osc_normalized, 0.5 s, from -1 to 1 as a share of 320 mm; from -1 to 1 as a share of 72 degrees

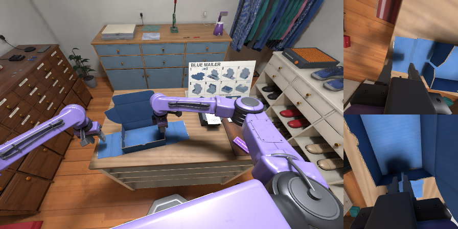R 497 -72 931, 0 0 -100, 100 -5 0, 15. L 517 266 939, 1 -1 -100, -5 -100 1, 44. Base. Head -16 52. Camera 120 -20 1537, 59 -17 -79, -27 -96 0

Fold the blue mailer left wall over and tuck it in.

[0.000, 0.000, 0.000, 0.000, 0.000, 0.000, 0.69, 0.011, 0.165, -0.150, 0.000, 0.000, 0.000, 0.06, 0.000, 0.000, 0.000, 0.000, 0.000]
